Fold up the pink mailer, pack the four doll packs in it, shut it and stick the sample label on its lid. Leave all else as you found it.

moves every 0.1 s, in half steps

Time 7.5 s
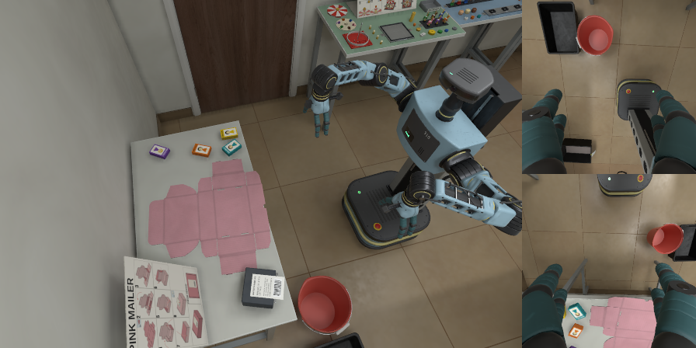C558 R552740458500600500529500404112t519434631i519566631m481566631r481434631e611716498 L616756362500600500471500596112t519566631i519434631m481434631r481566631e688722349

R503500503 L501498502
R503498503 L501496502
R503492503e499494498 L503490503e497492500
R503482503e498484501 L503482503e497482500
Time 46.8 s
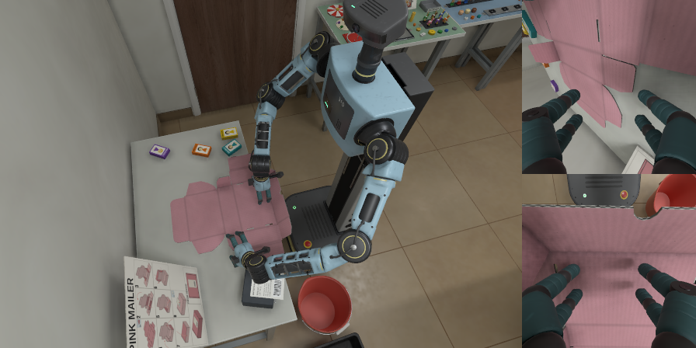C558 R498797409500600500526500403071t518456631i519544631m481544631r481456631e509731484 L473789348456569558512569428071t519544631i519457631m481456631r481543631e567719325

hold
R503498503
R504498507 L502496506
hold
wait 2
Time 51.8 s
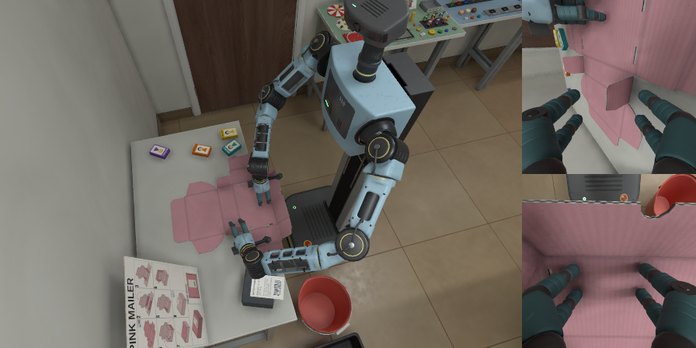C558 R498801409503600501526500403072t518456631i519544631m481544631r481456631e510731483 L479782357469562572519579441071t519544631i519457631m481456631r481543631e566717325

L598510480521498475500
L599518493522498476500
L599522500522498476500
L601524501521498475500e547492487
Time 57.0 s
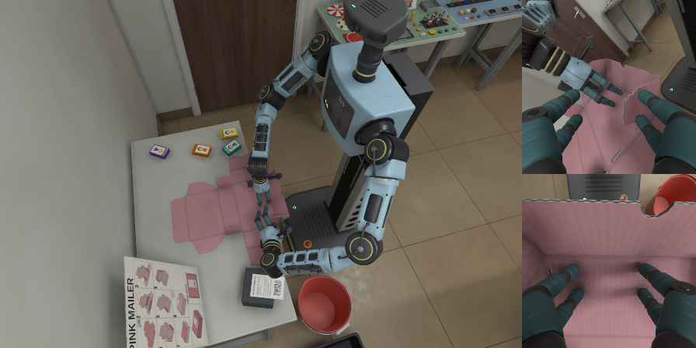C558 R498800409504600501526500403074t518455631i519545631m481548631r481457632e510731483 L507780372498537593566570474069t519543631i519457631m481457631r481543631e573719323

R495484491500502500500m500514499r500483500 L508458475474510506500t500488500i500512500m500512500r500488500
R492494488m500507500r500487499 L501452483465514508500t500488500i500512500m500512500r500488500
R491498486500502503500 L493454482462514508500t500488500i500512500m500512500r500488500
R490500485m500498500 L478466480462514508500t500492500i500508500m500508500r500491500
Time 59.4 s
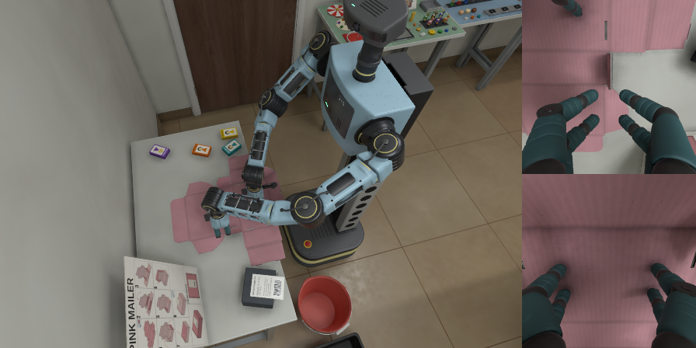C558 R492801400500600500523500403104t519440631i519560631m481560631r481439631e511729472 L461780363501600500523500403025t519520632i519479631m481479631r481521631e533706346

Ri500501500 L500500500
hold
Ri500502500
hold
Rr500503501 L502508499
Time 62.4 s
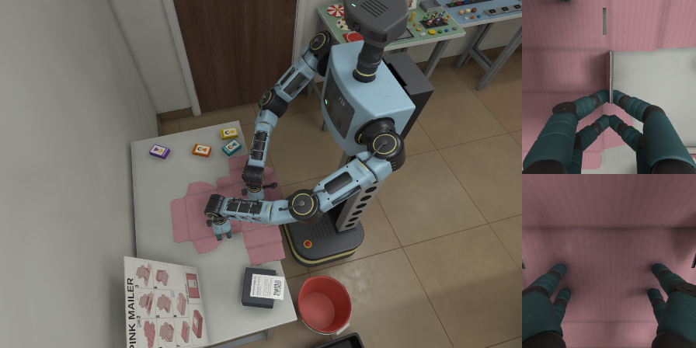C558 R492801400499600500523500403105t519440631i519561631m481561631r481440631e511729472 L462792363500600500523500403000t519506630i519494631m481496630r481505630e533711350

Rr500503500 L526478506e516486460
Rt500501500 L533476508
L538478507
Ri500501500 L541480508500500500500
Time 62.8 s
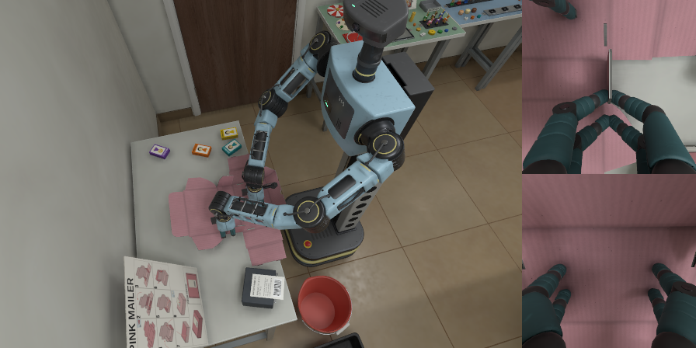C558 R492801400500600500524500403106t519439631i519561631m481561631r481440631e511729472 L466788364499600500523500403000t518506630i519494631m481496630r481505630e537709342

Rr500503501 L542484509498500507500
Rt501502500m500498501 L543486511494500515500
Ri500500501r500503502 L546490511494500524500
Rt500502501i500499501 L547494512494500526500
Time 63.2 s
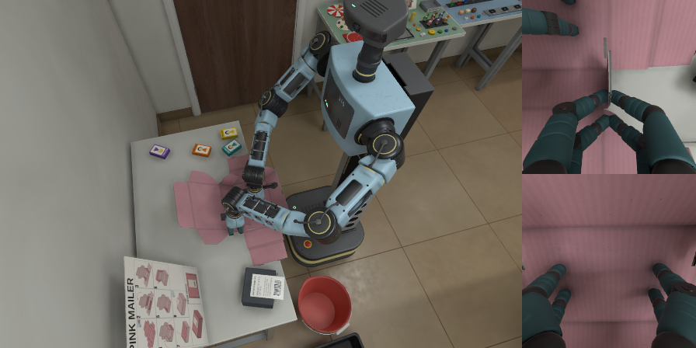C558 R492801400500600500524500403107t519439630i519562631m481562631r481440630e511729472 L473785365489599497524499403000t518506630i519494631m481496630r481505630e544708333

L549500514495500528500
Rt500502501m500497501 L547506512493500529500
Ri500498500 L547510512493500529500
L546516511492502531500
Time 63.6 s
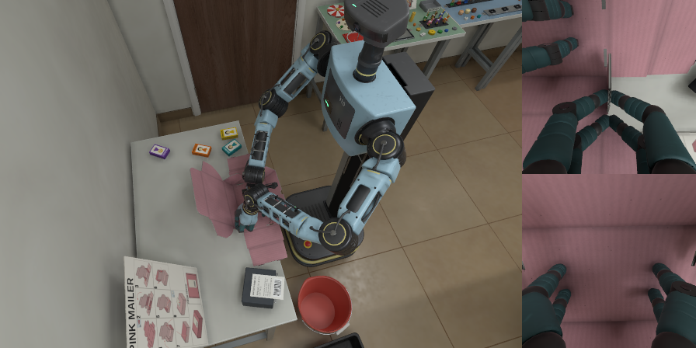C558 R492801400499600500524500403106t519439631i519562631m481561631r481440631e511729472 L481785367469595492524500403000t518506630i519494631m481496630r481505630e554708326

L544522512493502529500
Rt500503501 L542528512492500528500
R498508504i500497501 L532526510494500521500
R498494504 L518520506
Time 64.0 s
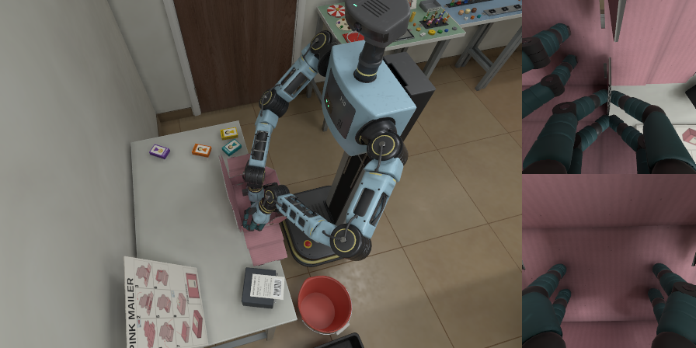C558 R492801400499600500524500403106t519440631i519562631m481561631r481440631e511729472 L487787369453587488523500403000t518506630i519494631m481496630r481505630e561711323

R498486504t500513500i500486500m500487500r500512500 L507516502500500503500
hold
Rt500511500i500488500m500489500r500510499
R501496502t500511500i500488500m500489500r500510499
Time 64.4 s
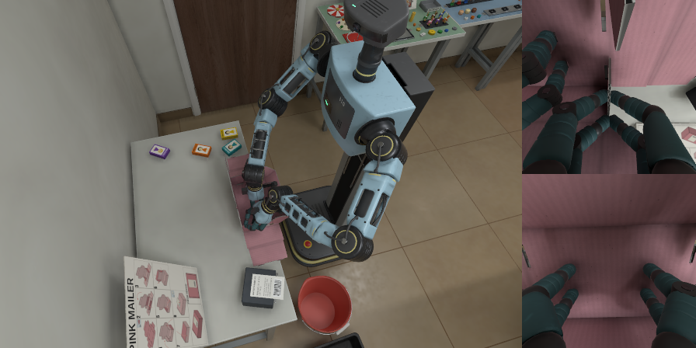C558 R492800400499600500523500403081t519452631i519549631m481549631r481451631e510729473 L488788369450586488523500403000t518506630i519494631m481496630r481505630e562712323

Rt500512500i500487500m500489500r500511500
Rt500511500i500488500m500489500r500512500 Lt501473483i499541465r500463469
Rt500512500i500488500m500489500r500512500
Rt500512500i500488500m500489500r500512500
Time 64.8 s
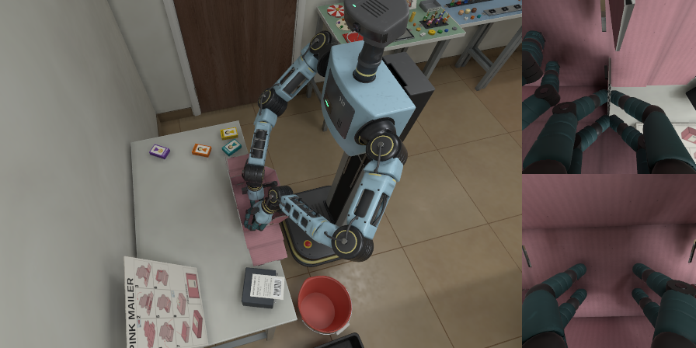C558 R492799400499600500523500403057t519464631i519537631m481539631r481462631e510728473 L488788369450586488523500403000t518506630i519494631m481496630r481505630e562712323

Rt500512500i500488500m500488500r500512500
Rt500506500i500489500m500488500r500512500
Rt500505500i500495500m500494500r500505500
Ri500495500m500494500r500506500
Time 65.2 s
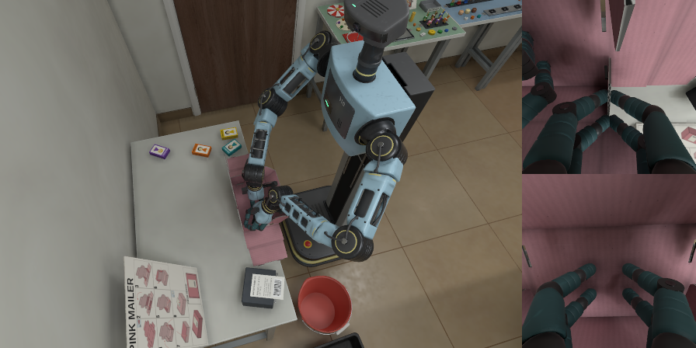C558 R492799400500600500523500403030t519477631i519523631m481525632r481476631e510728473 L488788369450586488523500403000t518506630i519494631m481496630r481505630e562712323

Rt500507498i500491497m500490497r500510497
Rt500517493i500475490m500474490r500525490
Rt500499500i500500501m500499500r500501500
Ri500506502r500494502
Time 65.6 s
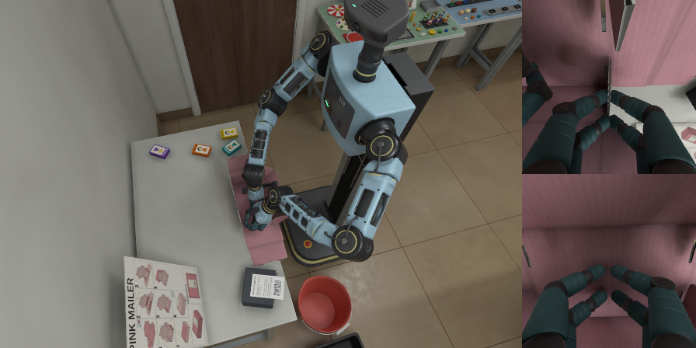C558 R492799400500600500523500403004t519488628i519508627m481509627r481491627e510728473 L488788369450586488523500403000t518506630i519494631m481496630r481505630e562712323

R500492500
R500474500t500497501
R501460502i500503501 Li499541464
R501454502
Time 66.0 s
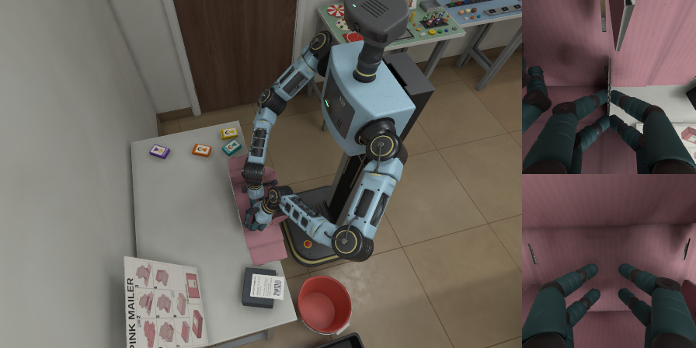C558 R492795400499600500523500403024t519479631i519520631m481520631r481480631e509728474 L488788369450586489523500403000t518506630i519494631m481496630r481505630e562712323

R501452502
R498452501e481484506
R500450500500500503500
R501452502499500508500
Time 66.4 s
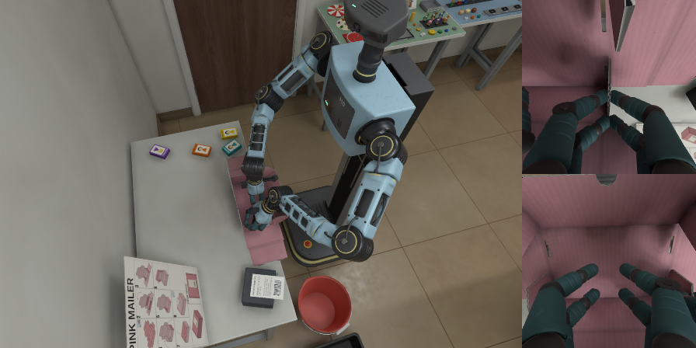C558 R492787400499600500523500403025t519480631i519521631m481521631r481480631e506725475 L488788369450586488523500403000t518506630i519494631m481496629r481505630e562712323

R502452506498500513500
R505454512497500515500
R506460519496500517500
R505466530496500517500 Lt501474483i499541464
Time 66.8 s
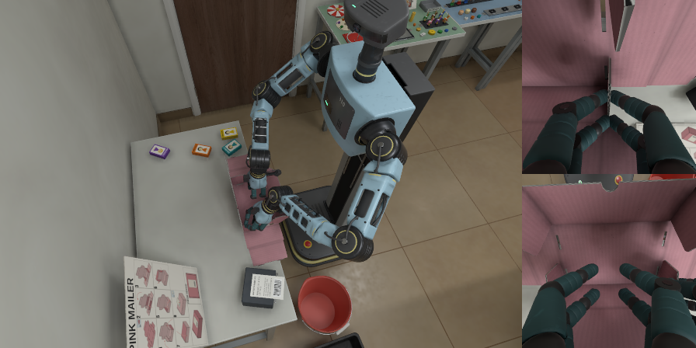C558 R493778402489599498523500403025t519480631i519521631m481521631r481480631e504724479 L488788369450586489523500403000t518506630i519494631m481496629r481505630e562712323

R507476539496500517500 Li499541464
R508484543497500515500 Li499541464
R509490548497500515500 Li499541464
R509492548497500515500 Li499541464
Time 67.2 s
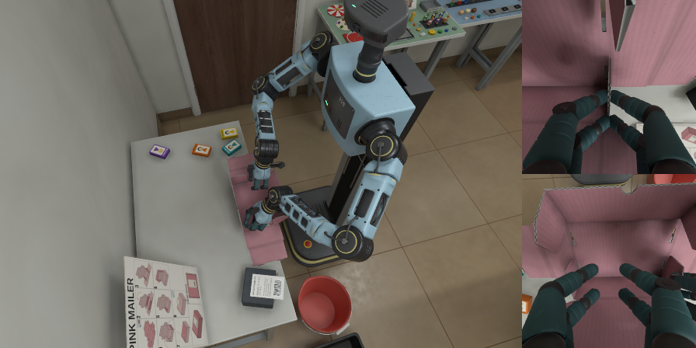C558 R494774409479598495523500403025t519480631i519521631m481521631r481480631e503725488 L488788369450586489523500403000t518506630i519494631m481496629r481505630e562712323

R509494548497500515500 Li499541464
R509494548497500515500 Li499541464
R507494549496500517500 Li499541464
R507494549496500517500 Li499541464
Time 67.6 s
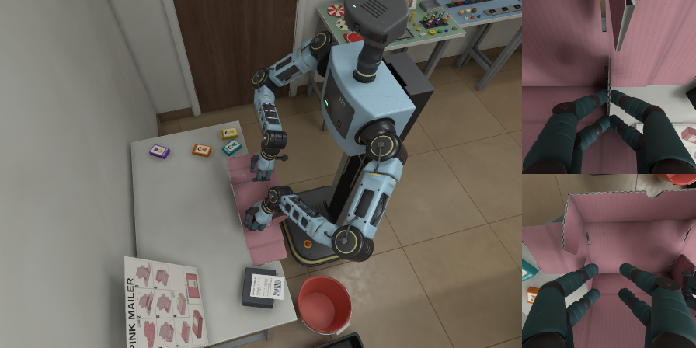C558 R495773417470595493523500403025t519480631i519521631m481521631r481480631e503725498 L488788369450586489523500403000t518506630i519494631m481496629r481505630e562712323

R507496549497500515500 Li499541464
R509496548497500515500 Li499541464
R509496548497500515500 L502512499i499541463
R508498546496500517500 Li499541463
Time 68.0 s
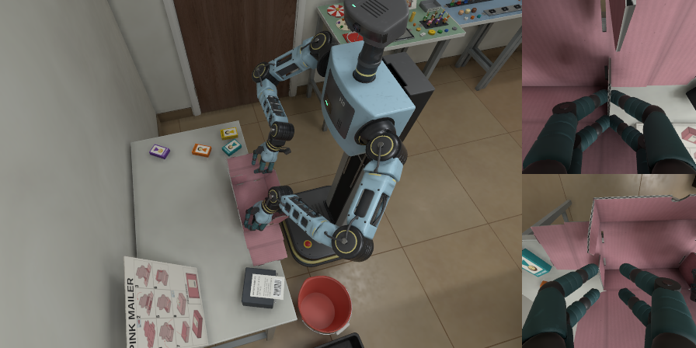C558 R496772426461591490523500403025t519480631i519521631m481521631r481480631e504725507 L488788369450586488523500403000t518506630i519494631m481496629r481505630e562712323

R507500536496500514500 Li499541463
R504500520 Li499541464
R504500507 Li499541463
Li499541463
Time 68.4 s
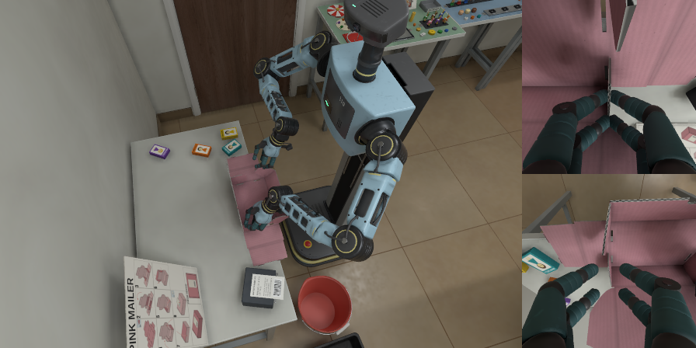C558 R497772432454588488524499403025t519480631i519521631m481521631r481480631e505724512 L488788369450586488523500403000t518506630i519494631m481496629r481505630e562712323

Li498541463
Li498541463
Li498541463
Li498541463
R499502498 Li498541463
Li498541463
Li498541463
Lt501474484i498541463
Li498541463
Li498541463
R498502501 Li498541463
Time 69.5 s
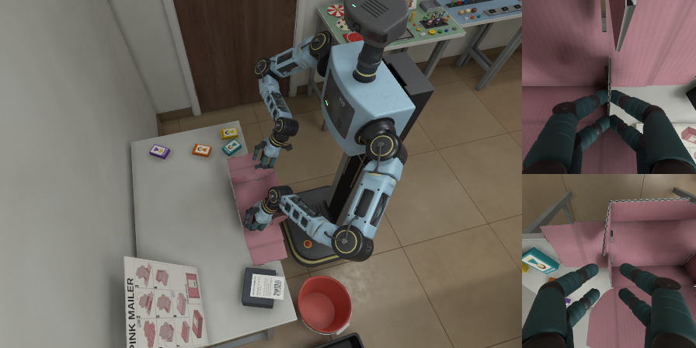C558 R497772431454588489523500403025t519480631i519521631m481521631r481480631e505724512 L488788369450586488523500403000t518506630i519494631m481496629r481505630e562712323

R498514507501498502500 Li498541463
R496528511501496502500t500504500i500495500m500495500r500504500 Li498541463
R498538510500496500500 Li498541463
R500540506t500505500i500495500m500495500r500504500 Li498541463
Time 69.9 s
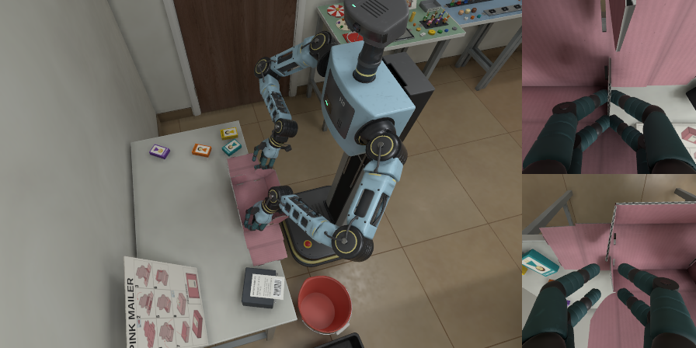C558 R496776433454588488525500403020t519482631i519518631m481518631r481482631e506725514 L488788369450586488523500403000t518506630i519494631m481496629r481505630e562712323

R501540502t500503499i500495498m500495498r500504499 Li498541463
R500538500t500510496i500484493m500484493r500515494 Li498541463
R502526499t500503499i500495498m500495498r500504499 Li498541463
Rt500507498i500489496m500489496r500510496 Li498541463
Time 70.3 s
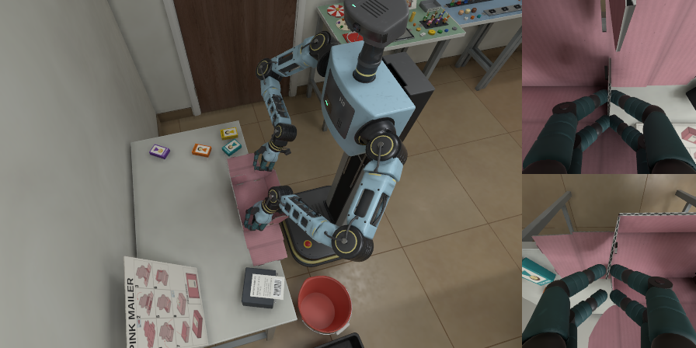C558 R496783433454588488525500403002t519490629i519507628m481507627r481491628e508726514 L488788369450586488523500403000t518506630i519494631m481496629r481505630e562712323

Rt500495503i500508504m500508504r500493503 Li498541463
Rm500502503r500499503 Li498541463
Rt500495502i500507503m500502503 Li498541463
Li498541463
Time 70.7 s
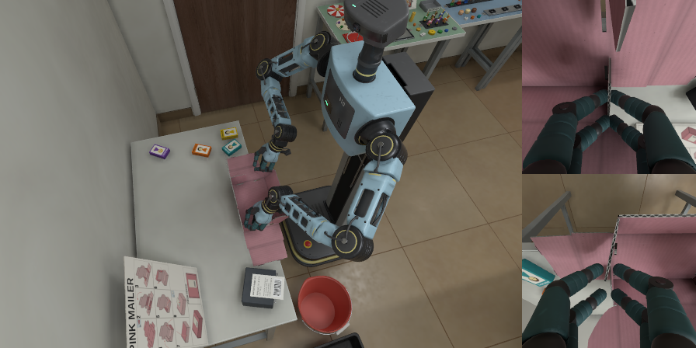C558 R496783433454588488525500403012t519485631i519513631m481510630r481489631e508726514 L488788369450586488523500403000t518506630i519494631m481496629r481505630e562712323

Rm500497501r500504500 Li498541463
Rm500496501r500505500 Li498541463
Rm500496500 Li498541463
Rt500506498i500492497m500493497r500506497 Li498541463
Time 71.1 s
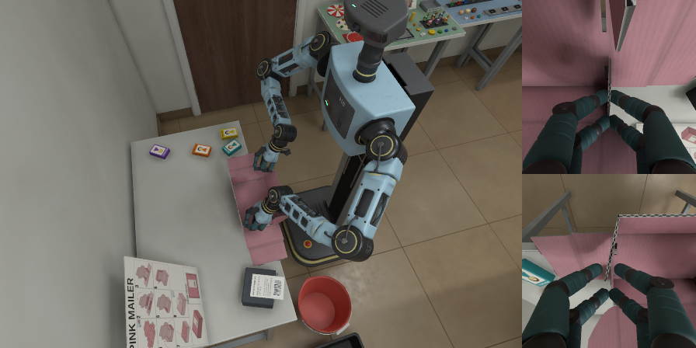C558 R496783433454588488525500403013t519485631i519514631m481507632r481493631e508726514 L488788369450586488523500403000t518506630i519494631m481496629r481505630e562712323

Rt500518492i500475487m500476485r500523486 Li498541462
Rt500505500i500496501m500498500r500503500 Li498541462
Rt500498501i500503501m500497499r500502499 Li498541462
Rt500509496i500486493m500480489r500519490 Li498541463
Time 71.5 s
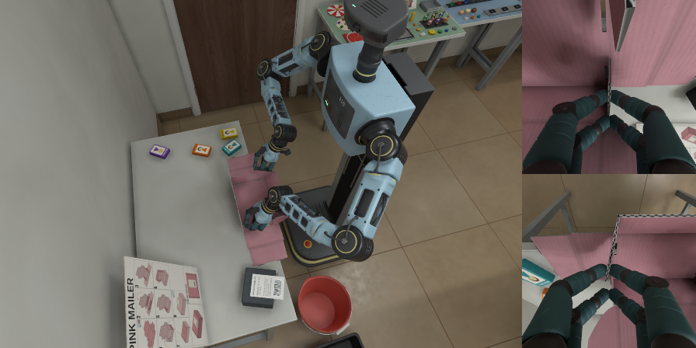C558 R496783433454588488525500403002t519490630i519508630m481507631r481493631e508726514 L488788369450586488523500403000t518506630i519494631m481496629r481505630e562712323

Rt500520488i500470479m500465474r500533475 Li498541463
Rt500525484i500465472m500460466r500539467 Li498541462
Rt500523485 Li498541462
R500500500t500523485i500466473m500461466r500539467 Li498541462
R490502498 Li498541462
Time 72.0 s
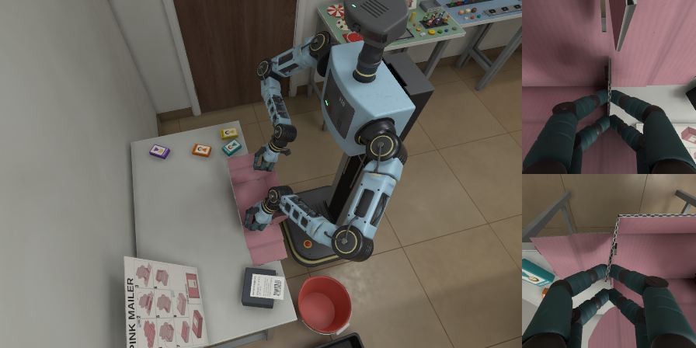C558 R496783433454588488525500403000t519493628i519505628m481504631r481495630e508726514 L488788369450586488523500403000t518506630i519494631m481496629r481505630e562712323

R479504494 Li498541462
R471506490e489490491 Li498541462
R471508488 Li498541462
R471512488 Li498541462
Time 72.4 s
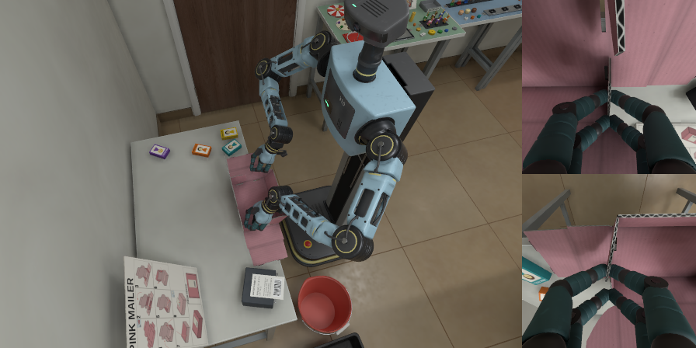C558 R492784431454588488525500403000t519493628i519505628m481504631r481495630e507725513 L488788369450586488523500403000t518506630i519494631m481496629r481505630e562712323

R473514489 Li498541462
R473518489 Li498541462
R475520489 Li498541462
R477522491 Li498541462
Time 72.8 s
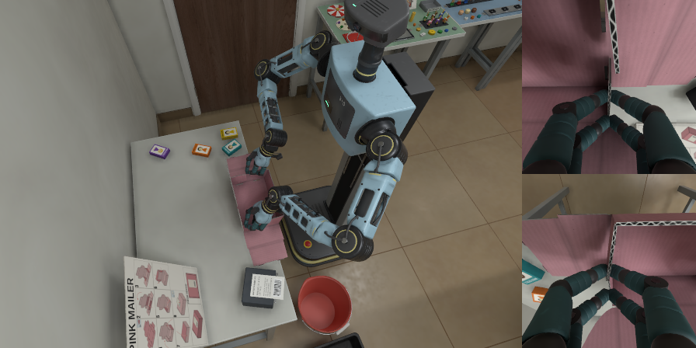C558 R488786430455588488525500403000t519493628i519505628m481504631r481495630e506725511 L488788369450586488523500403000t518506630i519494631m481496629r481505630e562712323

R479524494 Lt501480489i498534474m500530478r500470478
R486524496 L502508499t500493497i499513493m500511494r500489494
R493520498 L502504499t500501500i500499500m500499500r500501500
R500514500 Lt500503500i500497500m500497500r500503500
